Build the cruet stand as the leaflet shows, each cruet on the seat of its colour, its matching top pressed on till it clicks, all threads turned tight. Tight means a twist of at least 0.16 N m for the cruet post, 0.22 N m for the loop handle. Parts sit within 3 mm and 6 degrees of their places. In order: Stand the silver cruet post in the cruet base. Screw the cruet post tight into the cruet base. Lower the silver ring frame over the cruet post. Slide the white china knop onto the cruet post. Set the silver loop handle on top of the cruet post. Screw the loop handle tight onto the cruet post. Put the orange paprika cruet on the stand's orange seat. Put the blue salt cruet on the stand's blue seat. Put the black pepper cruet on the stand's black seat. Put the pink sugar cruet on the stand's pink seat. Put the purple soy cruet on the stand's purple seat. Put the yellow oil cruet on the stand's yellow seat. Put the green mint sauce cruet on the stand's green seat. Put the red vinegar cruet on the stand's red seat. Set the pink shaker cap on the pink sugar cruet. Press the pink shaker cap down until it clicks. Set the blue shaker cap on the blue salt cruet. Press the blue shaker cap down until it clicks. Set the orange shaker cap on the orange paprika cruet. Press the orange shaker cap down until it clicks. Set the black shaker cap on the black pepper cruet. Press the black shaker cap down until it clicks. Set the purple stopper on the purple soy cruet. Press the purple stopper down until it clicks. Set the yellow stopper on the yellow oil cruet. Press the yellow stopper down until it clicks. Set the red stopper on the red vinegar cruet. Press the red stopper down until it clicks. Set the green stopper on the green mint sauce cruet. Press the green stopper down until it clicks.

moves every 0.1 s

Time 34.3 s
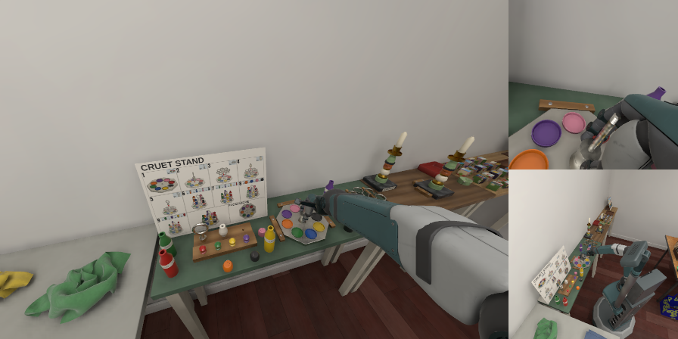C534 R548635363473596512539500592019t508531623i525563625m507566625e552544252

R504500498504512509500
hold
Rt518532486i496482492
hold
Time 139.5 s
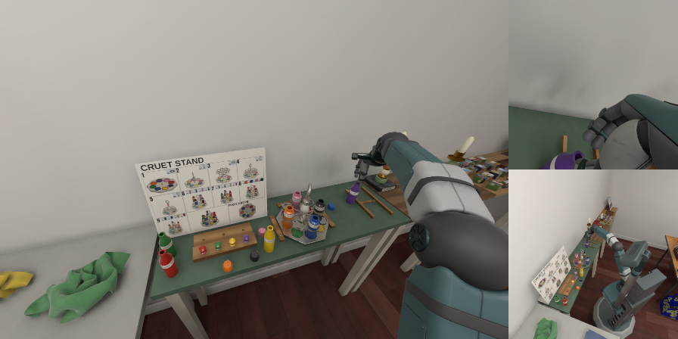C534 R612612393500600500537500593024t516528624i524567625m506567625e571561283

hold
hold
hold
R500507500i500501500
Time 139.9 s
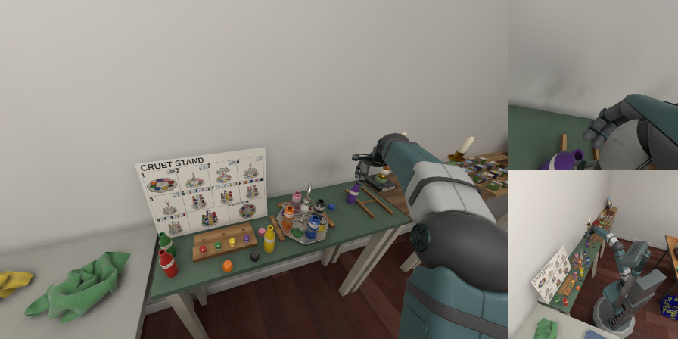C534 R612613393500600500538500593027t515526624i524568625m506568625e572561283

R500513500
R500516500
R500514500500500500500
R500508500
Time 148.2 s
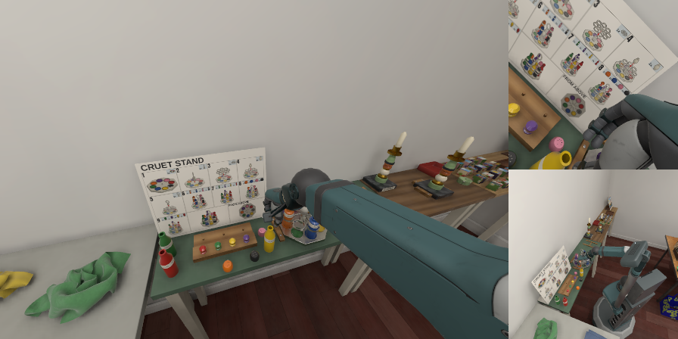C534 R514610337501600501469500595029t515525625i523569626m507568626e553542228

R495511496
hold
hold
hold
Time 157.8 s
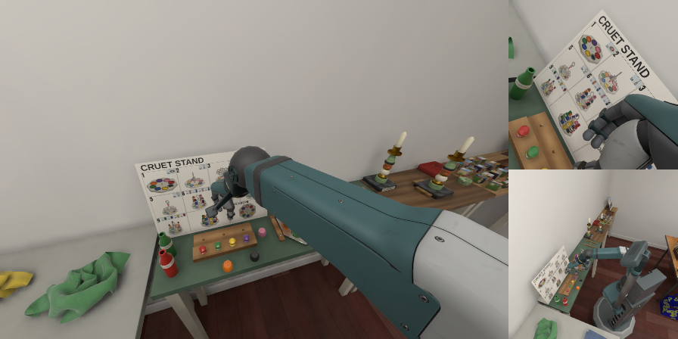C534 R476598334503600503438499579028t515525624i524568625m507568625e547543239

R445509495500490500500
R445509495500491500500
R445510496500491501500
R446511496500492501500
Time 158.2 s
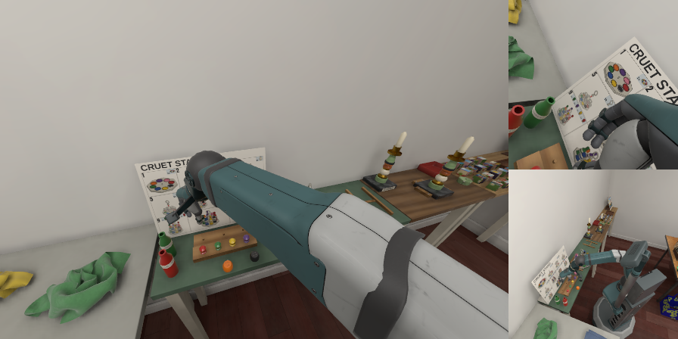C534 R454601332503600503428500569028t515525624i524568625m507568625e537545249

R446513496500492500500
R450515496500493500500
R456517496500494501500
R467518496500496501500
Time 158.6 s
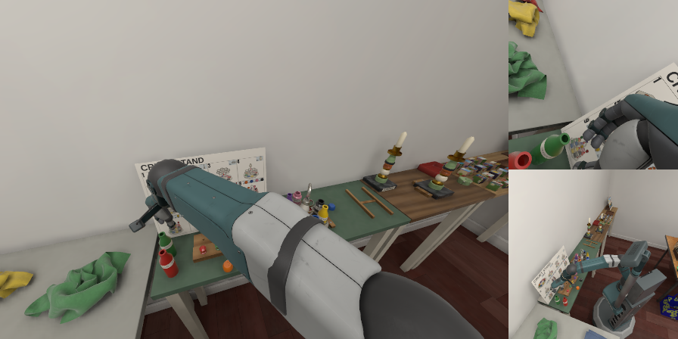C534 R434607331503600503421500561028t515525624i524568625m507568625e524550257

R479518497
R490514498500499501500
hold
hold
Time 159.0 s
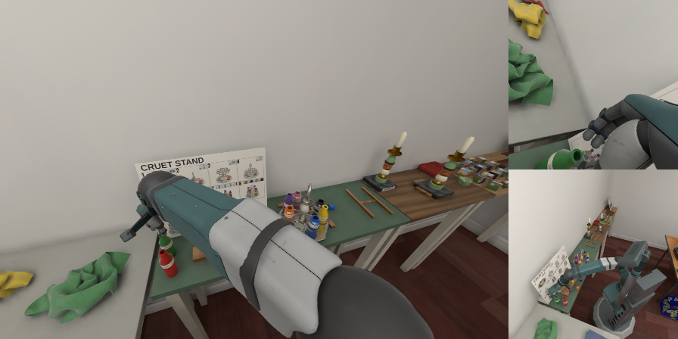C534 R428613331502600503420500559028t515525624i524568625m507568625e520552259

R500500499
hold
R500504500
R501510500
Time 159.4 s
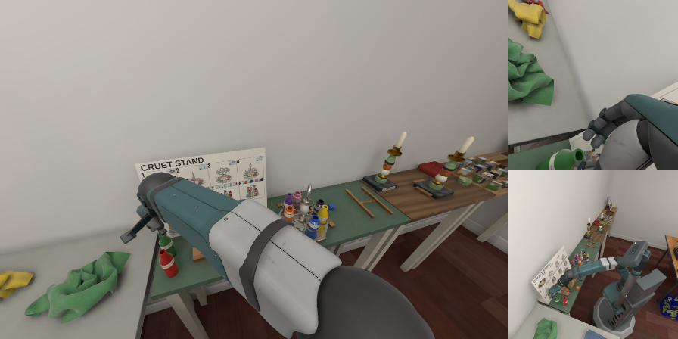C534 R428614330502600503420500559028t515525624i524568625m507568625e520552259

R501514500
R501515500
R500512501
hold
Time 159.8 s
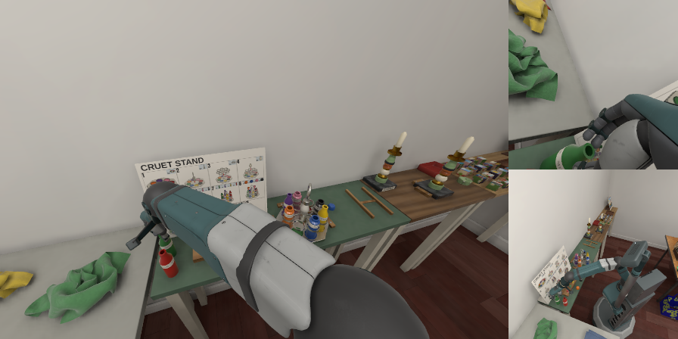C534 R428620331502600503420500559028t515525624i524568625m507568625e520553259

hold
hold
Rt500505500i500495500m500495500
hold
Rt500505500i500495500m500495500
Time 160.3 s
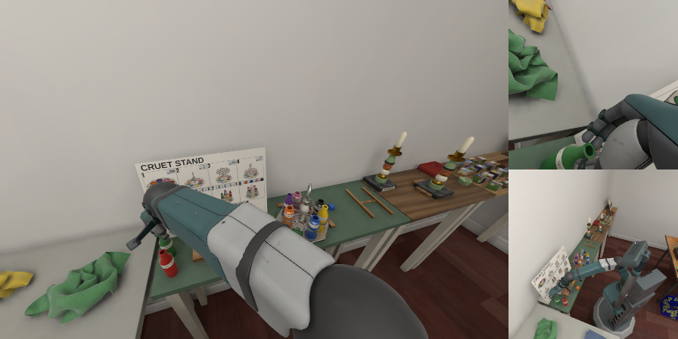C534 R428620331502600503420500560021t515529624i524565626m507565625e520553259

Rt500505500i500495500m500495500
Rt500504500i500495500m500495500
Rt500504500i500494500m500495500
Rt500502499i500499499m500499499
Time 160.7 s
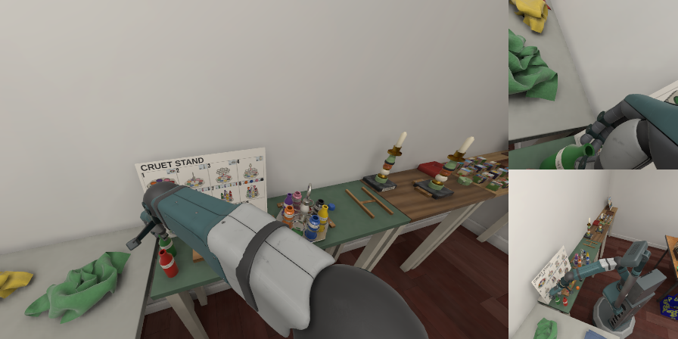C534 R428620331502600503420500559013t515531625i524560626m507560626e520553259

Rt501508497i499497498m499497498
Rt501514495i499495498m499495497
Rt501516495i499493498m499493497
R501495500i499492498
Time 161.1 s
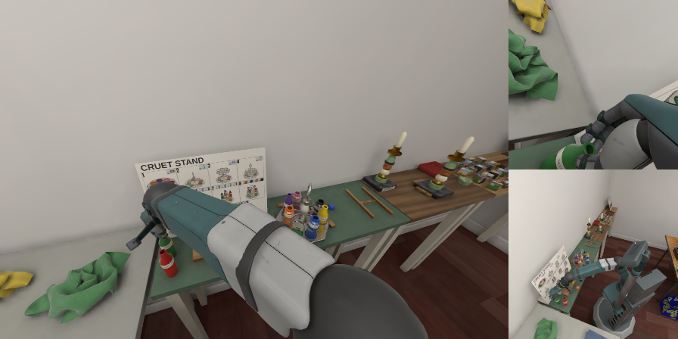C534 R428620331502600503420500559011t515534624i524560625m506560625e520553259

R502487500
R508481502500501500500t501513496i498492497m500493497
R518478504500502500500
R529478506500504500500
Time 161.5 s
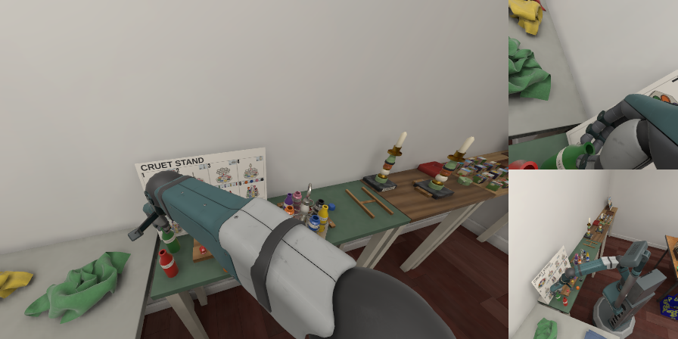C534 R433612332502600504421500561010t515534624i524560625m506559625e523551258

R540479508500506500500
R548482510500508500500
R551484510500508500500
R551486510500508499500
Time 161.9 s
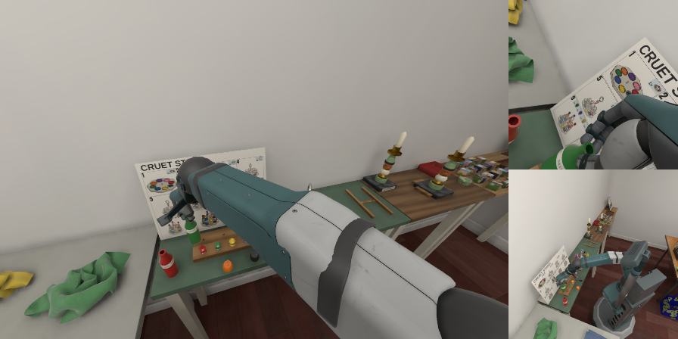C534 R453604335502600504428499570010t515534624i524560625m506559625e534546252

R552487510499509499500
R552488510499510499500
R553488509500510500500
R553489509500510499500
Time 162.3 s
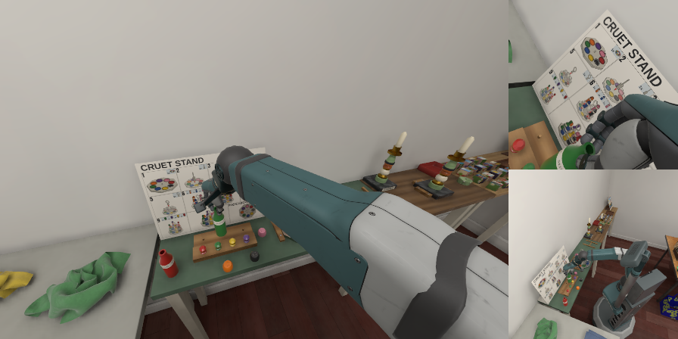C534 R475599339503600503439499580010t515534624i524560625m506559625e543543245

R554490510500510499500
R554491510500511499500
R555492509500511499500
R555492509500512499500
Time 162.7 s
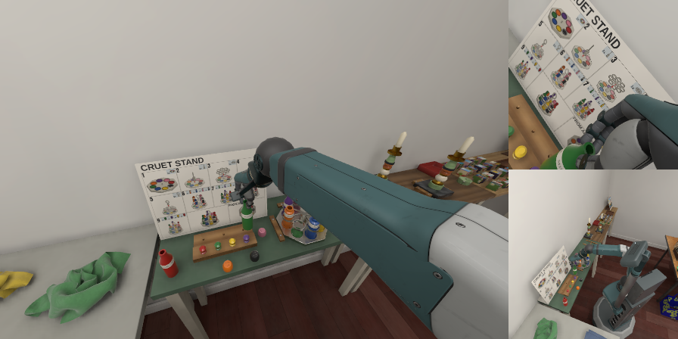C534 R497596342503600502453500588010t515534624i524560625m506559625e549542238

R555493510500512500500
R556495510500513499500
R556497510500513499500
R556499510500513499500
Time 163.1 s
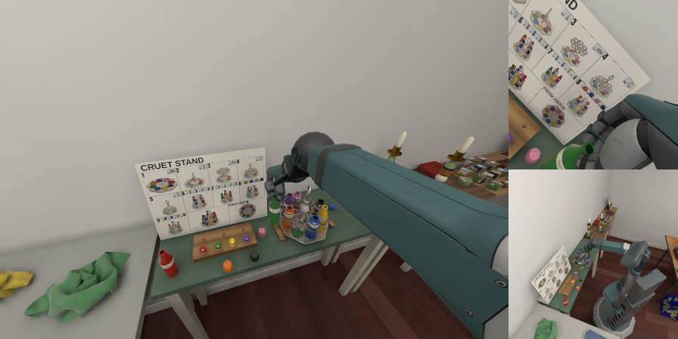C534 R519594345503600501470500595010t515534624i524560625m506559625e551542233

R555503510500513499500
R551508510500512499500
R543513508500510499500
R530516506500506499500
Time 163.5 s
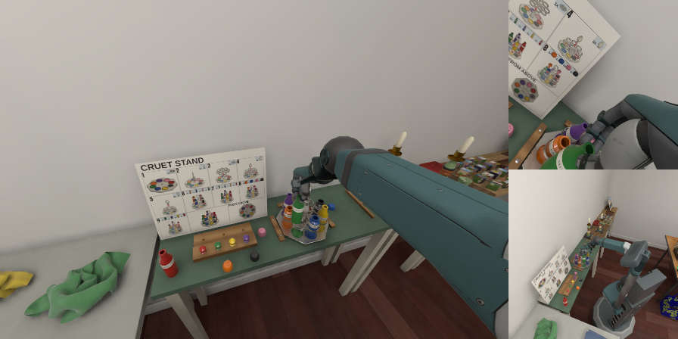C534 R537598348504600500486500599010t515534624i524560625m506559625e551542232

R518517504500503499500
R509513502
R504507500500501500500
hold
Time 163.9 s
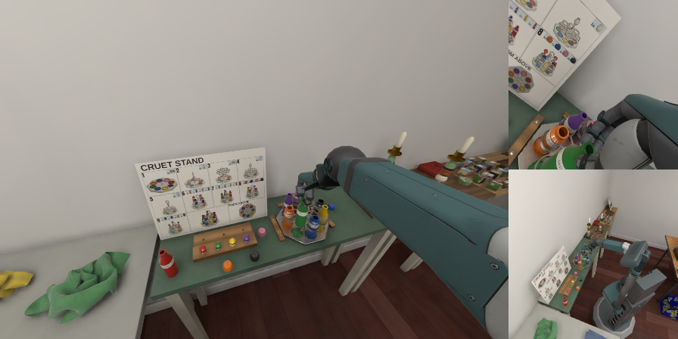C534 R540602349504600500488500599010t515534624i524560625m506559625e551542233

hold
hold
R501503500502502502500
R501507499503504503500
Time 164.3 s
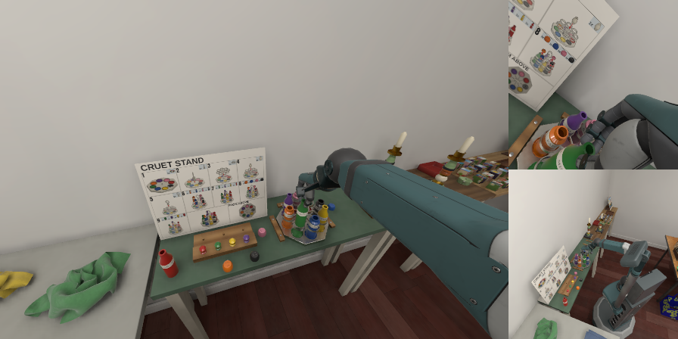C534 R541604349503600502490498600010t515534624i524560625m506559625e551542232

R501510499502503502500
R500512500
R500516500
R500519499
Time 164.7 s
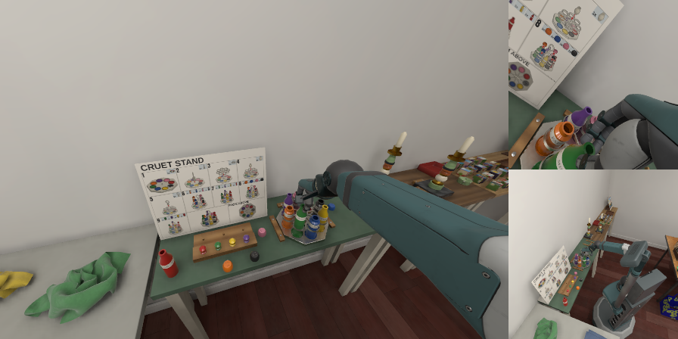C534 R541610349501600503492497600010t515534624i524560625m506559625e551542232

R500519500
R500516500
R500512500
R500509500
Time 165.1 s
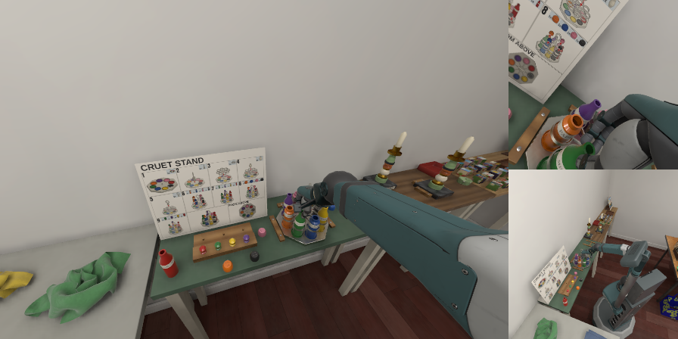C534 R541616349501600503492497600010t515534624i524560625m506559625e551542233

Rt500513496i499491497m500495498
hold
hold
R500501499t500510497i498494498m500496498
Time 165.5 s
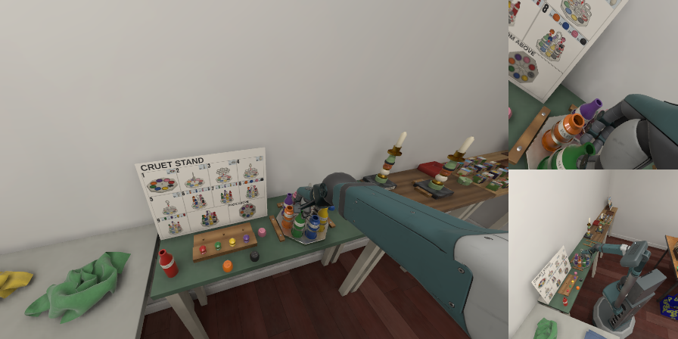C534 R541617349501600503492497600010t514534624i524559625m506559625e551542234

Rt500503499i499498499m500498499
Rt500499500i500501500m500501500
Rt501497500i500503500m500503500
Rt501495500i500505500m500505500
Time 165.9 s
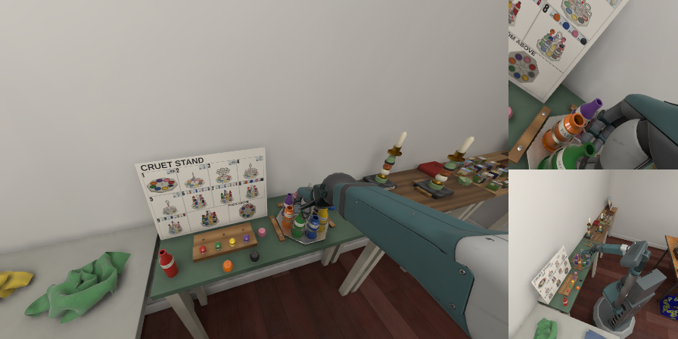C534 R541617349501600503492497600015t514532624i524562625m506562625e551542234

Rt501492500i500508500m500508500
Rt500494500
Rt500497500i500504500
R500498500i500501500m500501500
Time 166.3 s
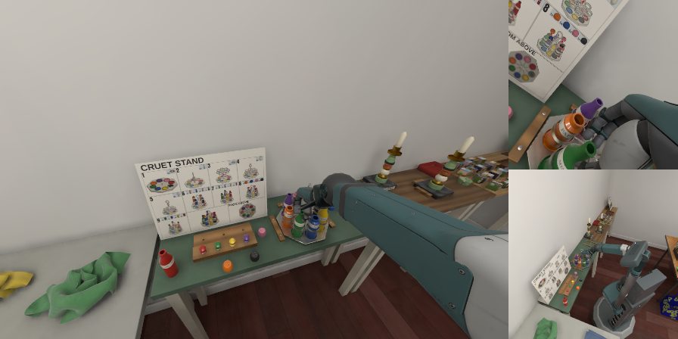C534 R541617349501600503492497600028t515525624i524569625m506568625e551542234

R500491500
R499483500
R496478499500500501500
R491478497500499501500
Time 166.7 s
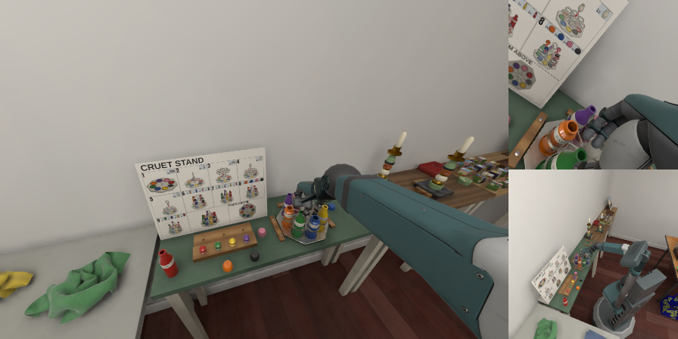C534 R539610349501600503492497600028t515525624i524569625m506569625e551542232

R480479493500496501500
R468482489499493501500
R458486487499491501500
R451490485499490502500
